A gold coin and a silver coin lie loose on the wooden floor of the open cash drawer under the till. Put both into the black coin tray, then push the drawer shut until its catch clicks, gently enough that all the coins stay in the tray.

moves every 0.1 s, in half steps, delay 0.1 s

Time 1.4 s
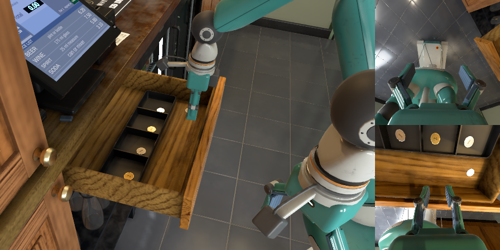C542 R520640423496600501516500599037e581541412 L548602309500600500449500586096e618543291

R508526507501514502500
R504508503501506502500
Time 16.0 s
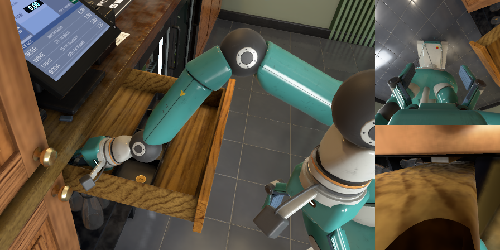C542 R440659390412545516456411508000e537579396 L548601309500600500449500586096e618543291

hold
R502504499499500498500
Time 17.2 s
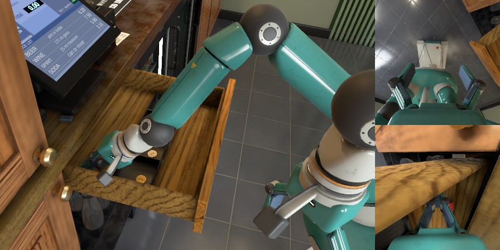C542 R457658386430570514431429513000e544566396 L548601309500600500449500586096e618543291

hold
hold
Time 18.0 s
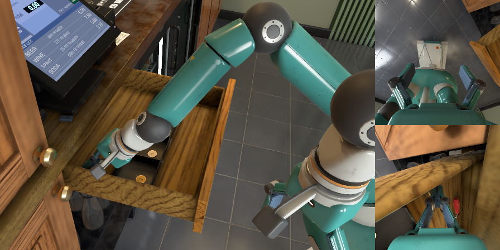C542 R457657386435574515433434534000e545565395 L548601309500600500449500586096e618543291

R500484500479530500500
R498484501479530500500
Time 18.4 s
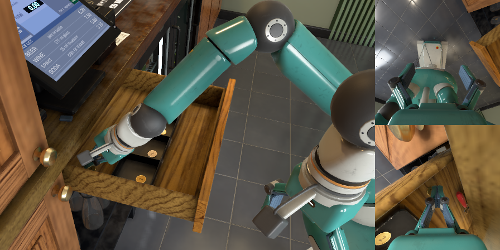C542 R457654386439577518443442558000e546564394 L548601309500600500449500586096e618543291

R501484502478530501500
R503486501478530501500
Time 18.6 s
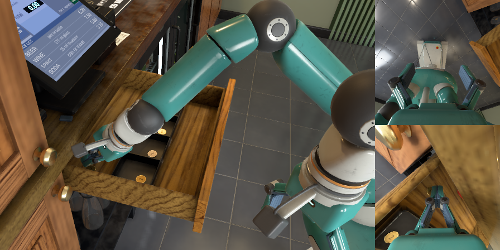C542 R457652386441579518450447569000e546563394 L548601309500600500449500586096e618543291

R504484500479530500500
R504486498479528500500
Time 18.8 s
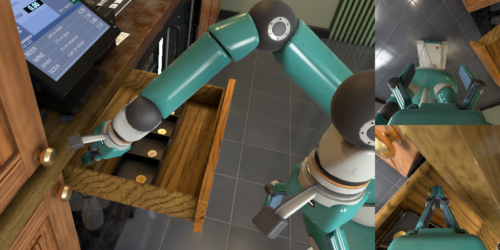C542 R457651386443580518459453578000e547563394 L548601309500600500449500586096e618543291

R504488498479528500500
R506490499478530498500
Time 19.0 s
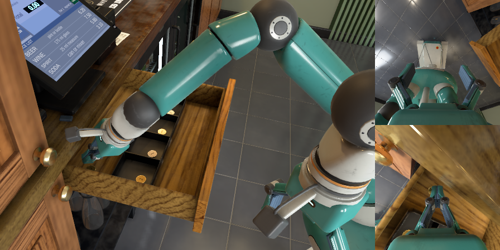C542 R458650386445582518468460586000e547562394 L548601309500600500449500586096e618543291

R508494498478530498500
R507498496479530500537
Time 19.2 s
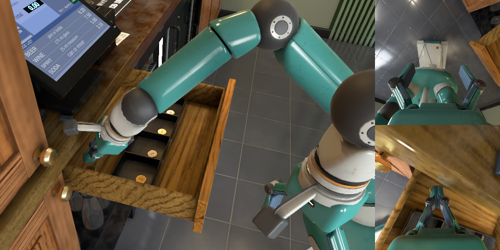C542 R458649385448584517478467592000e547562394 L548601309500600500449500586096e618543291

R505504497479528500500
R504508498478528501500
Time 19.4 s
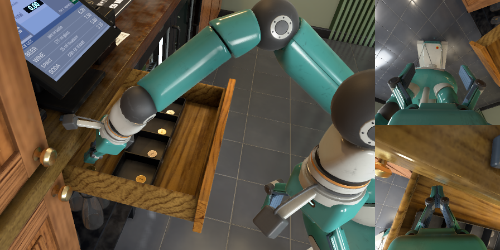C542 R459649385450585516488474596000e547562394 L548601309500600500449500586096e618543291

R501508502478530501500
R500508504479530500500
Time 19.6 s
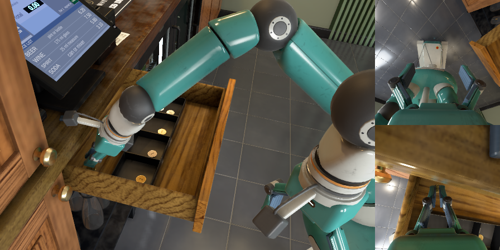C542 R459650385451586514499483599014e547563394 L548601309500600500449500586096e618543291

R500508504479528500500
R500510504481528499500
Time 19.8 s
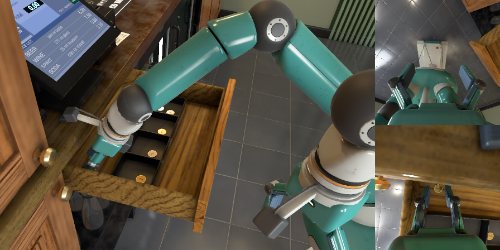C542 R459651385453587513510490599037e546563394 L548601309500600500449500586096e618543291

R497512504486522499500
R496514502491512500500
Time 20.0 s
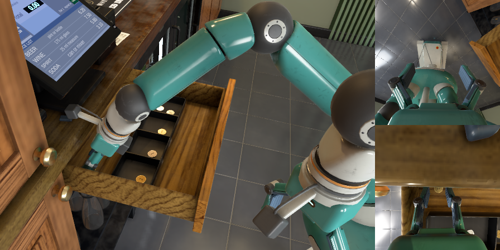C542 R459653386455588512520497598037e546564394 L548601309500600500449500586096e618543291

R498510501496506500500
R501500502498502501500
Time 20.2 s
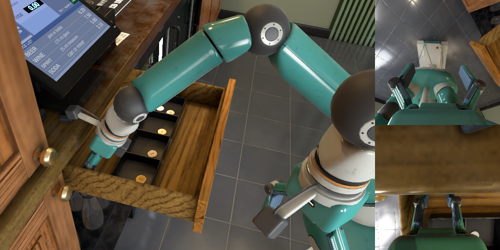C542 R458655386455589511523500597037e545566395 L548602309500600500449500586096e618543291

R500496500
hold
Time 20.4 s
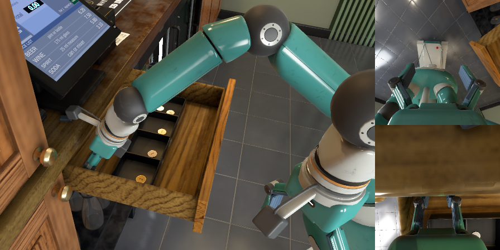C542 R458655386455589511524500597037e544566395 L548601309500600500449500586096e618543291

R498498501
R494502506
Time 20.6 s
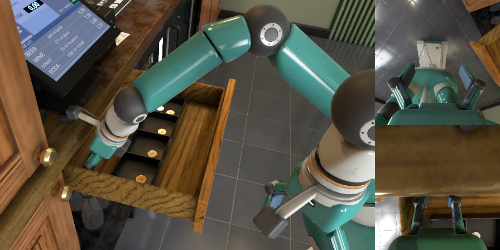C542 R458655386455589511524500597037e544566395 L548601309500600500449500586096e618543291

R491508509
R491512509
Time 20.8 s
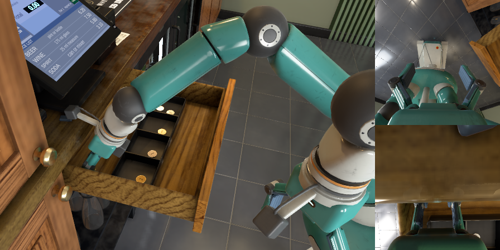C542 R457655386455589511524500597037e544567395 L548601309500600500449500586096e618543291

R494514506
R496510502
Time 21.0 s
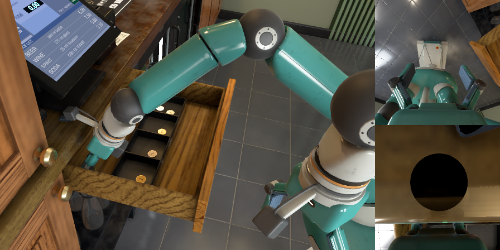C542 R456657387455589511524500597037e543568395 L548602309500600500449500586096e618543291

R498506501
hold
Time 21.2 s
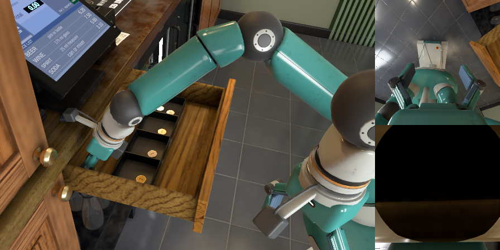C542 R456658387455589511524500597037e542569395 L548601309500600500449500586096e618543291

hold
R500504500500500500477
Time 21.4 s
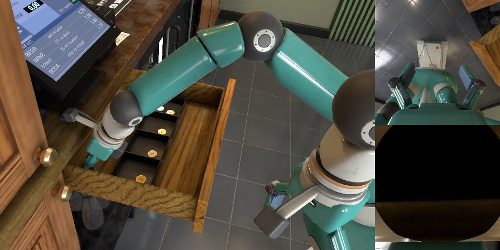C542 R456658387455589511524500597037e542569395 L548601309500600500449500586096e618543291

hold
hold
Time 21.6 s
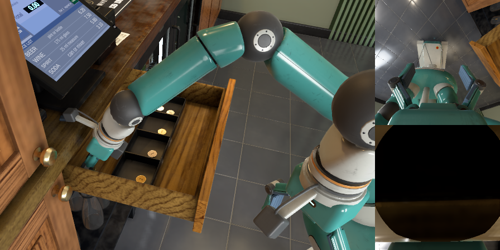C542 R456658387455588511524500597037e542569395 L548601309500600500449500586096e618543291

hold
hold
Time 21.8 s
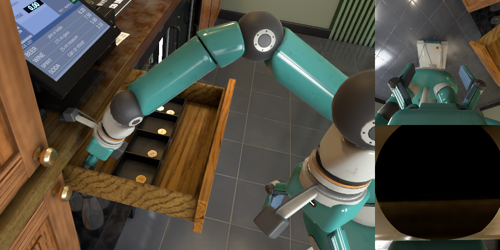C542 R456658387454588511524500597024e542569395 L548601309500600500449500586096e618543291

hold
hold
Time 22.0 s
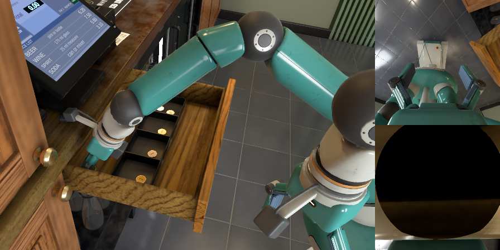C542 R456658387454588511524500597023e542569395 L548601309500600500449500586096e618543291

hold
R511484499
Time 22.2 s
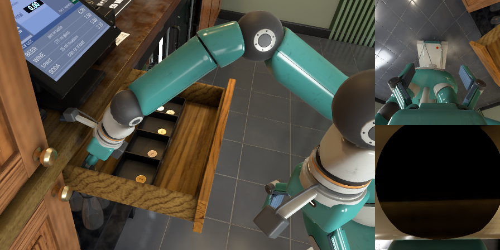C542 R456658387454588511524500597023e542569395 L548601309500600500449500586096e618543291

R525462496
R551442493
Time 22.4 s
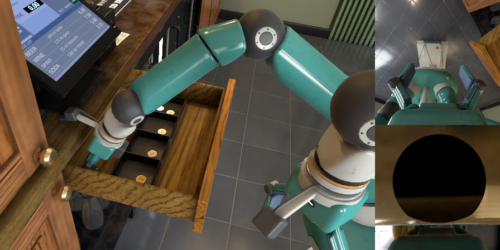C542 R457656387455588511524500597023e543568395 L548602309500600500449500586096e618543291

R579442492
R595470490
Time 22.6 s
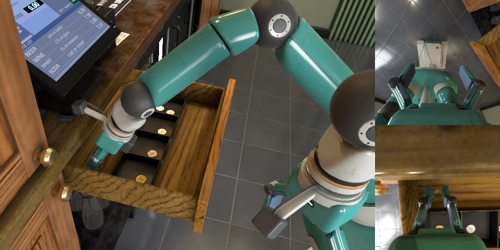C542 R464650386454588511524500597023e548562396 L548602309500600500449500586096e618543291

R595504490
R566534492
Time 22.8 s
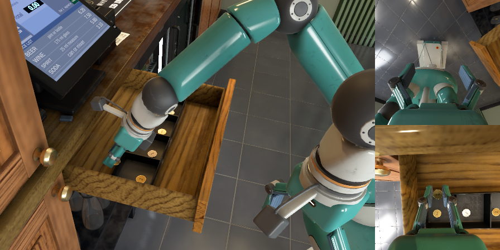C542 R474648385454588511524500597023e554555397 L548601309500600500449500586096e618543291

R536546495499498498500
R515538499
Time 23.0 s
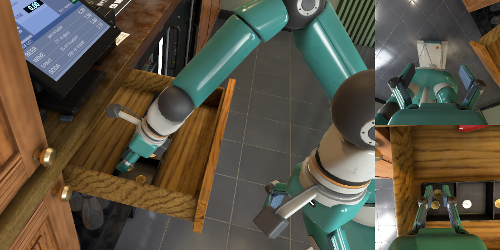C542 R480652384454588511524500597023e557553398 L548601309500600500449500586096e618543291

R505520502499500498510
R503506501
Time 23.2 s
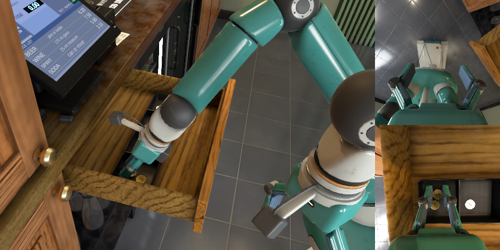C542 R481656384455589510523500597023e556554398 L548602309500600500449500586096e618543291

hold
R500498500
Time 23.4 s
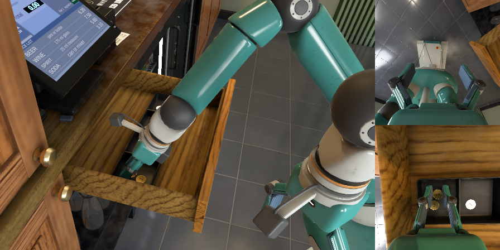C542 R481657384455589510523500597023e555555398 L548601309500600500449500586096e618543291

hold
hold
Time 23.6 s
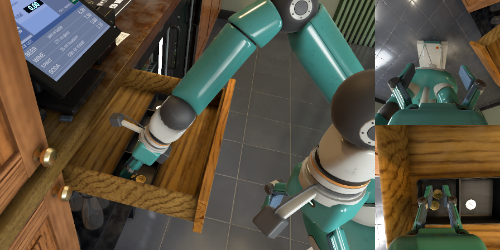C542 R481657384455589510523500597023e555555398 L548601309500600500449500586096e618543291

hold
hold
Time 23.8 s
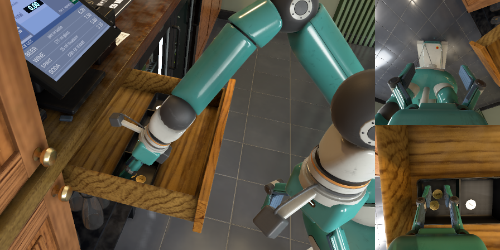C542 R481657384455589510523500597033e555555398 L548601309500600500449500586096e618543291

hold
hold
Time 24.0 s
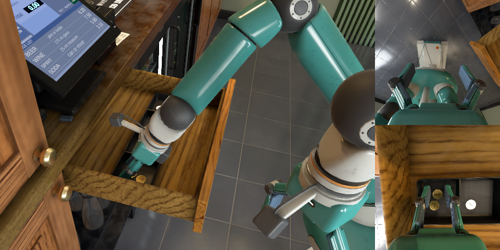C542 R481657384455589510523500597033e555555398 L548601309500600500449500586096e618543291

R508474498
R518450495
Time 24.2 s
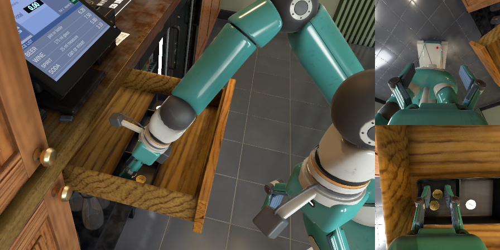C542 R481657384455589511523500597033e555555398 L548601309500600500449500586096e618543291

R537432489500500496500
R558426481498500488500
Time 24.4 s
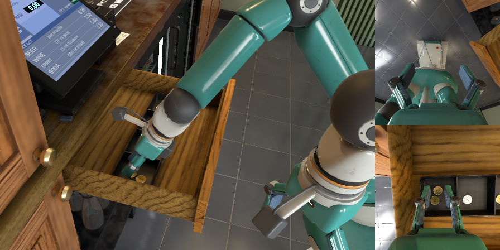C542 R484650384456589511523500597033e558552398 L548602309500600500449500586096e618543291

R574430474496500484500
R583440469495500482500
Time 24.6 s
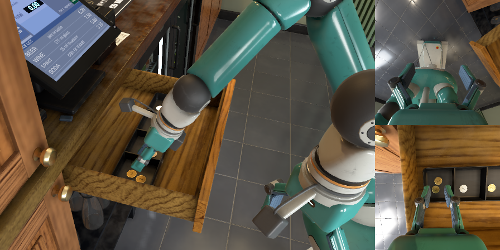C542 R491642381460591510524500597033e565547399 L548601309500600500449500586096e618543291

R591452467494500480500
R596460467496500480500
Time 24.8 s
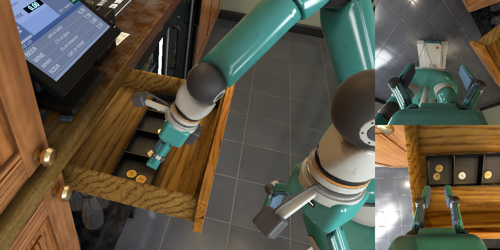C542 R500636378466594508524500597033e572542399 L548601309500600500449500586096e618543291

R598468466496500480500
R599476465494500480500
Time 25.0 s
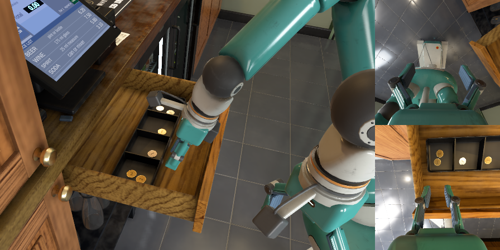C542 R511632374472596507524500597033e578539400 L548601309500600500449500586096e618543291

R601490464494500480500
R599504465496500480500
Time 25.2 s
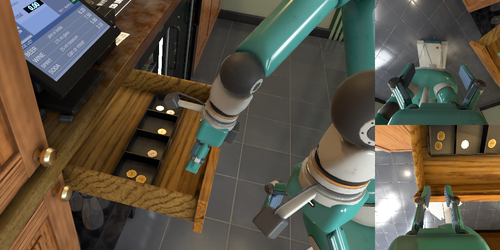C542 R521630370479598505524500597033e584537402 L548601309500600500449500586096e618543291

R585532468497500481500
R564558475496500484500
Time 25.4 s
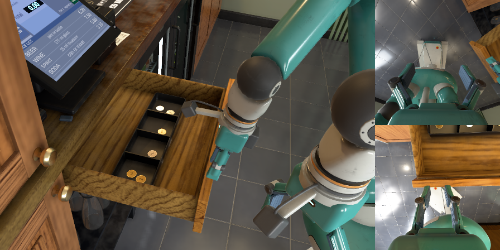C542 R531632367486599504523500597033e587536402 L548601309500600500449500586096e618543291

R531564486
R503554496
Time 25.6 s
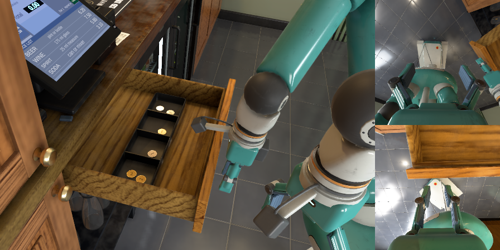C542 R537639364490600502523500597033e586536401 L548601309500600500449500586096e618543291

R496530500499500498500
hold
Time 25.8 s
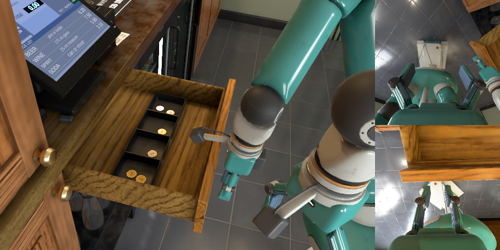C542 R537645364491600502523500597033e582537399 L548601309500600500449500586096e618543291

hold
hold
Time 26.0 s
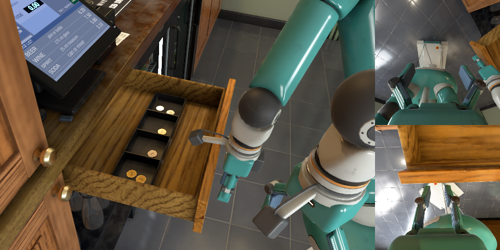C542 R537645364491600502523500597033e580538399 L548601309500600500449500586096e618543291

R488498504
R474498507
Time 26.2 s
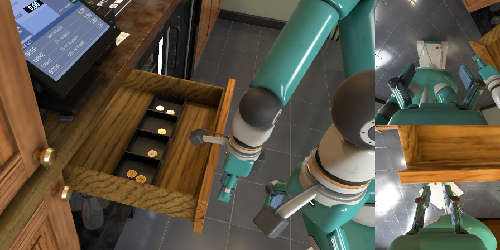C542 R536645364491600502523500597033e580538399 L548601309500600500449500586096e618543291

R468500508501502502500
R466500509500500504500
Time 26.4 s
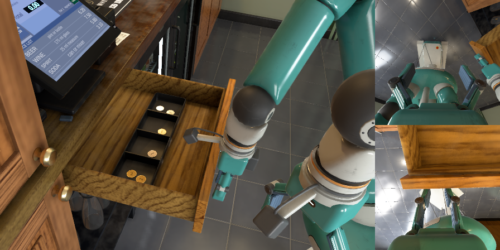C542 R533645365491600502523500597033e579538399 L548601309500600500449500586096e618543291

R452498512503500510500
R428500518504500516500
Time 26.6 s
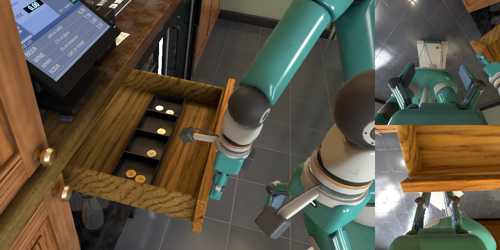C542 R531645365491600502524500597032e578539398 L549601308500600500449500586096e618543291

R410502523503498519500
R404502524504498520500
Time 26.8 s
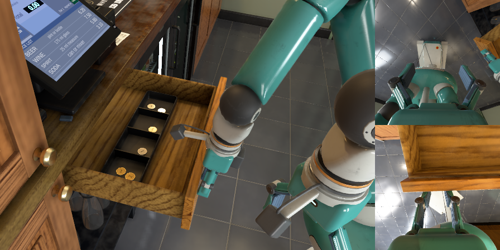C542 R524645367486599504524500597033e575540398 L548601309500600500449500586096e618543291

R400504524505500522500
R395504524505500522500
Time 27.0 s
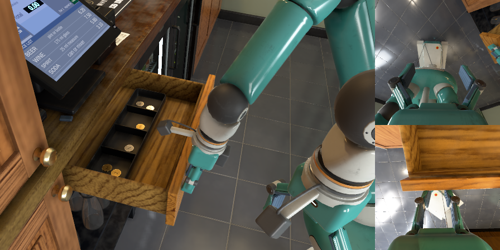C542 R515646370479598506524500597033e572541397 L549601309500600500449500586096e618543291

R395504524505500522500
R395506524505500522500
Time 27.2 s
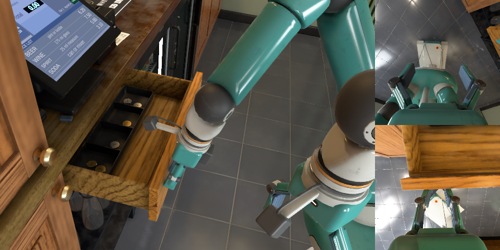C542 R505646372473596507524500597033e569544397 L549601309499600500449500586096e618543291

R396506526505500522500
R396508526505500522500
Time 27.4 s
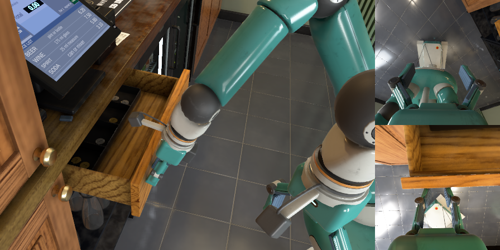C542 R495646374466593509524500597033e565546396 L549601309499600500449500586096e618543291

R396508526505500522500
R398508525504498520497
